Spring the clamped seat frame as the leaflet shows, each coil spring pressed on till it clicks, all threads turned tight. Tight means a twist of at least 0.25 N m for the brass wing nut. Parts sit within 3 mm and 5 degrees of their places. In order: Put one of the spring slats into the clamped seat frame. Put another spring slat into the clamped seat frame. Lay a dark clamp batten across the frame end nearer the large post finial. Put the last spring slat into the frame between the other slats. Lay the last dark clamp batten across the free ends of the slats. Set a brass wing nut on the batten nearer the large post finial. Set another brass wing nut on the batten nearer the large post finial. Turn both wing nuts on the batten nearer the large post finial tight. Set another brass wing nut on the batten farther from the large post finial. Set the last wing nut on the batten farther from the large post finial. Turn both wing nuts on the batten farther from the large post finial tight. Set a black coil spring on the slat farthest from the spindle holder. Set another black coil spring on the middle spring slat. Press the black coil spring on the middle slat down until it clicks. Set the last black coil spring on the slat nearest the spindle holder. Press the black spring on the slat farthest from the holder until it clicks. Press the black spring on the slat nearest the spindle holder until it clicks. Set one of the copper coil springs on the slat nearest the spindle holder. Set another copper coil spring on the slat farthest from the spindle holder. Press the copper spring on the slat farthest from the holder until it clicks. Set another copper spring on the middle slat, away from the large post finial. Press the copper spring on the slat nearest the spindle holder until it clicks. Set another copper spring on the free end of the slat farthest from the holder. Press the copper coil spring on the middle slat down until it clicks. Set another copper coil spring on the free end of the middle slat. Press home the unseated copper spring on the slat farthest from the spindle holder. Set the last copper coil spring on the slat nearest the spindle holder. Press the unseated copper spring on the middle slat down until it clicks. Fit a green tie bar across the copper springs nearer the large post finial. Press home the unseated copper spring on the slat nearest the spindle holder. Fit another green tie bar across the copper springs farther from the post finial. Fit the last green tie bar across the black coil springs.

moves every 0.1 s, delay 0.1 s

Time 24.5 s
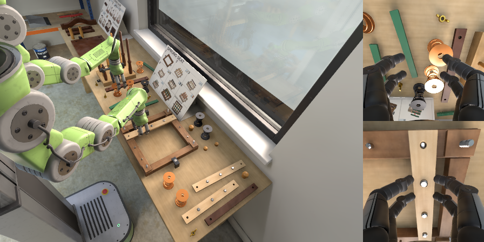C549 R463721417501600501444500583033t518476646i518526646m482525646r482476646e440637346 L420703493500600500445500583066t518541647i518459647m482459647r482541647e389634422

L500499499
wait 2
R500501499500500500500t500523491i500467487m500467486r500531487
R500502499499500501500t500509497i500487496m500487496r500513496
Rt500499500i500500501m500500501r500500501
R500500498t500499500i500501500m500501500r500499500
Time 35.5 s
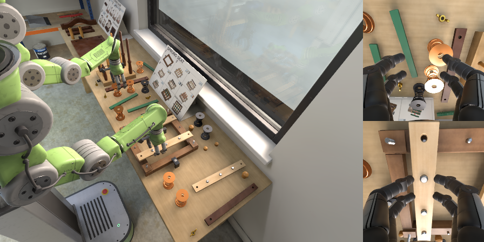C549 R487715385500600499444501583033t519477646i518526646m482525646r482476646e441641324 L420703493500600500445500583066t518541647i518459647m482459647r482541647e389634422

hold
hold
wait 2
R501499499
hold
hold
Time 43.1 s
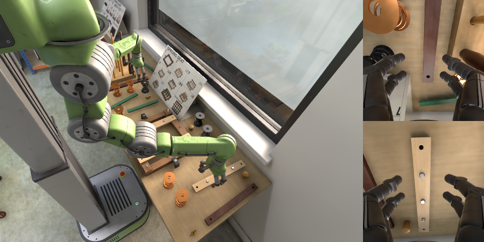C549 R554717352500600501451499587075t519455646i518546647m482546646r482454646e479639344 L443716535500600500445500583066t518541647i518459647m482459647r482541647e414634466

L499500499
hold
hold
L500501499
L500504499
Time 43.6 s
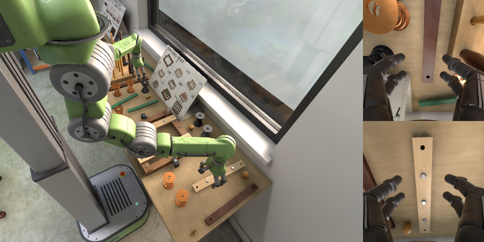C549 R554717352500600501451500587075t519455646i518546647m482546646r482454646e478639344 L443717535500600500445500583066t518541647i518459647m482459647r482541647e414635465

L499505499
L499505499
L499505500
L499505499
L499505499
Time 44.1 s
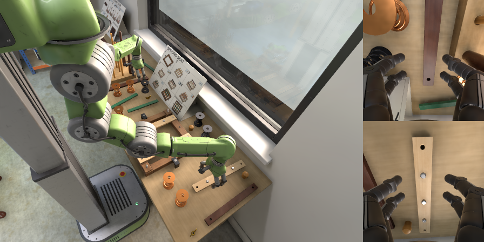C549 R554717352500600501451500587075t519455646i518546647m482546646r482454646e478639344 L443720535500600500445500583066t518541647i518459647m482459647r482541647e415635466

L499505499
L500505499
L500506499
L500505499
L499505499
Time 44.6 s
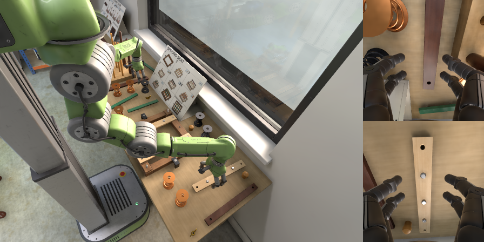C549 R554717352500600501451500587075t519455646i518546647m482546646r482454646e478639344 L443723535500600500445500583066t518541647i518459647m482459647r482541647e415635467

L499505499
L499505499
L500505499
L499505499
L499505499
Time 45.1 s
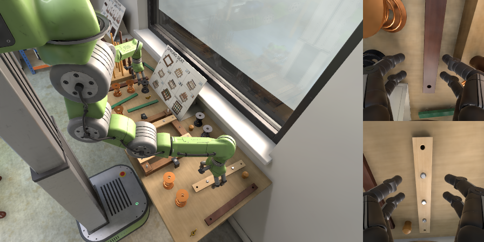C549 R554717352500600501451500587075t519455646i518546647m482546646r482454646e478639344 L443726535500600500445500583066t518541647i518459647m482459647r482541647e415636468

L499504499
hold
hold
hold
hold
L500499500
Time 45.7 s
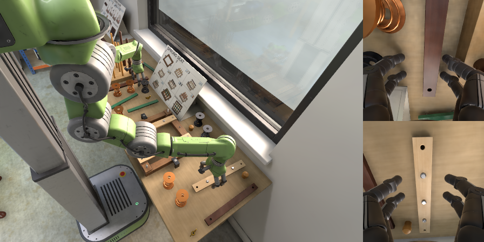C549 R554717352500600501451500587075t519455646i518546647m482546646r482454646e478639344 L443728534500600500445500583066t518541647i518459647m482459647r482541647e415636468

hold
hold
hold
R500509500t500506500i500495500m500495500r500505500 L499500500500501499500t500495500i500505500m500505500r500495500
R501519500499501500500
R500523500i500495500m500495500r500505500 Lt500495500i500505500m500505500r500495500
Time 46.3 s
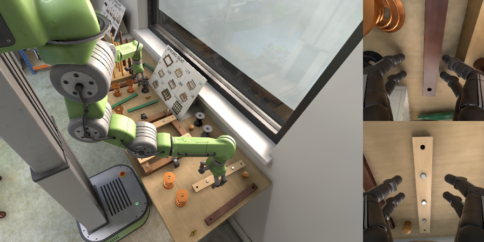C549 R554718352500600501451500587073t519456646i518545647m482545646r482455646e479639344 L443728535500600500445500583065t518540647i518459647m482460647r482541647e415636468

R500519500t500505500i500495500m500495500r500505500 L500500499t500495500i500505500m500505500r500495500
R500514499t500505500i500495500m500495500r500505500 Lt500494500i500505500m500505500r500495500
R499510499i500495500m500495500r500505500 Lt500494500i500505500m500505500r500495500
R500506499t500504500i500495500m500495500r500505500 Lt500494500i500505500m500505500r500495500
Rt500504500i500495500m500495500r500505500 Lt500494499i500505500m500505500r500495500
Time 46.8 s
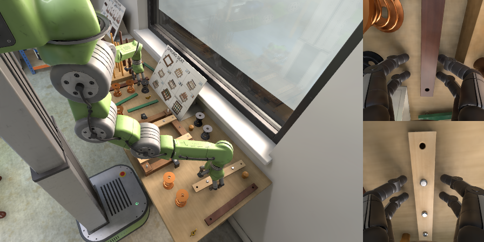C549 R555728353500600500452500587056t519465646i518537647m482537646r482463646e482641345 L443728535501600500445500584047t518531647i518468647m482468647r482532647e415636469

R499501499t500504500i500495500m500495500r500505500 Lt500494499i500505500m500505500r500495500
R499501499500500500500t500504500i500495500m500495500r500505500 Lt500494500i500505500m500505500r500495500
Rt500504500i500495500m500495500r500505500 Lt500495500i500505500m500505500r500495500
Rt500504500i500495500m500495500r500505500 Lt500495500i500505500m500505500r500495500
Rt500504500i500495500m500495500r500505500 Lt500495500i500505500m500505500r500495500
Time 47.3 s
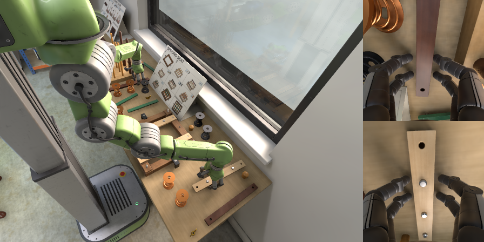C549 R555728353500600500452500588045t519471646i518533646m482530646r482470646e482641344 L443728535501600500445500584033t518523647i518475647m482475647r482525647e415636469

Rt500504500i500495500m500495500r500505500 Lt500495500i500505500m500505500r500495500
Rt500504500i500495500m500495500r500505500 Lt500500499i500505500m500501500r500495500
Rt500499500i500495500m500501500r500501500 Li500501500r500495500
Ri500495500r500499500 Lt500497499i500502499m500503499r500498499
Rt500505499i500493498m500492498r500508498 Lt500486496i500516494m500518494r500484494
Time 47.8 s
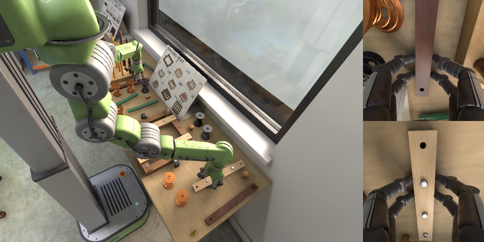C549 R555728353500600500452500587038t519473646i518528647m482528647r482474647e482641344 L443728535501600500445500584028t518522646i518478647m482477647r482521647e415636469

Rt500517495i500477492m500476492r500524492 Lt500476491i500531486m500532486r500470486
Rt500527490i500464484m500463484r500537483 Lt500471486i500540479m500541478r500462479
Rt500528487i500461481m500460481r500540480 Li500539479
Rt500527488r500539481
Rr500538481
R499499499 L500498499
R499495499 L500494499
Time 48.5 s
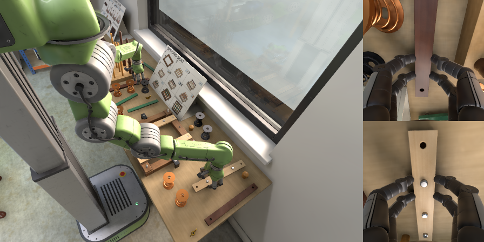C549 R555728353500600500452500587033t519477646i518526646m482526646r482476646e481641344 L443728535501600500445500584023t518519646i518480646m482479646r482518646e415636469

R499489499 L500488499
R500477500 L499477500
R500466500 L498468499
R500456499 L499458500
R499451499 L499453499
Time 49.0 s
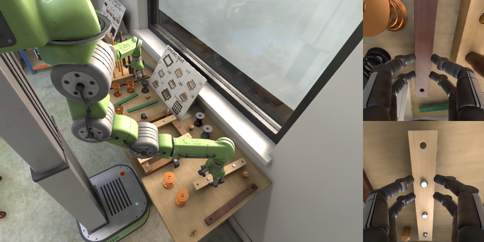C549 R555720353500600500452500588033t519477646i518526646m482526646r482476646e479640344 L443720535501600500445500584023t518519646i518480646m482479646r482518646e414635466

R500449500500499500500 L501449497
R498452502500497501500e500482501 L504449493e501494498
R496460506500492501500 L511449487
R492470510500486501500 L518450481
R487482514500478501500 L529454475
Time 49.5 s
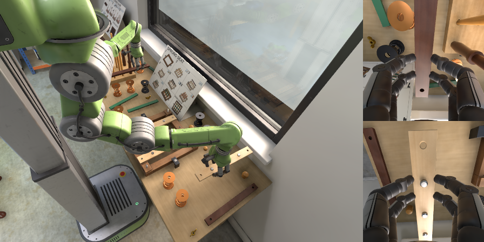C549 R553695354500600500445501583033t519477646i518526646m482526646r482476646e476632345 L446692531501600501445500584023t518519646i518480646m482479646r482518646e414632459

R483490518500472500500 L540459472499501501500
R480497522500467500500 L546468470499506501500
R479499525501464501500 L545480470499513500500
R478500526501463501500 L535490473499524500500
R478499526501463500500 L524496476499532500500
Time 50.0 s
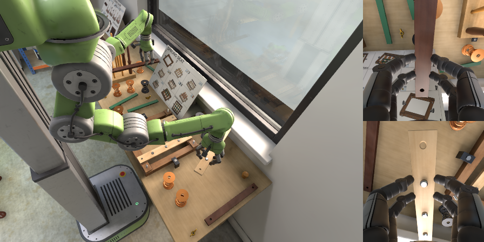C549 R545692366500600499409500542033t519477646i518526646m482526646r482476646e469631346 L466676516501600501456500590023t518519646i518480646m482479646r482518646e420627454

R477499526500463500500 L514498479499536500500
R477499526500463500500 L509499480500537500500
R478499526501463500500 L506502480500537500500
R478499526501463501500 L504506479500537500500
R478499526501463501500 L501514479499536500500
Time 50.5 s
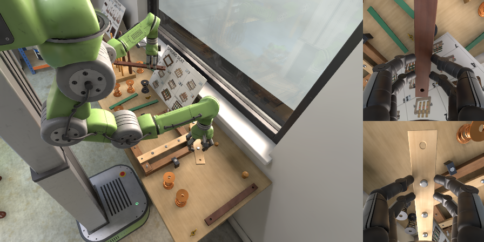C549 R534692380500600499403500477033t519477646i518526646m482526646r482476646e464630347 L472677506501600500519500598023t518519646i518480646m482479646r482518646e420626448

R477500525501463501500 L499524479500536500500
R478499525501463500500 L497536478500535500500
R478499526501463500500 L494543476500533500500
R478499526501463501500 L492542476500528500500
R478499526501463501500 L492536478500522499500
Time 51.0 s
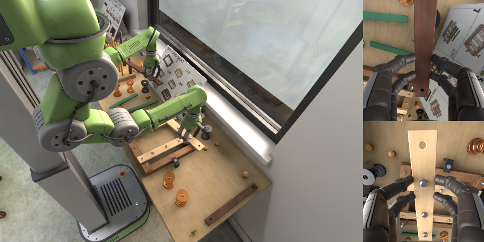C549 R524692392500600499433500426033t519477646i518526646m482526646r482476646e461629348 L471691496500600500569500573023t518519646i518480646m482479646r482518646e416631442

R478500525501463500500 L493525482500513499500
R478502525501463500500 L494515486500506500500
R478508526500463501500 L496506493501502500500
R478516526500463501500
R478528525501464501500
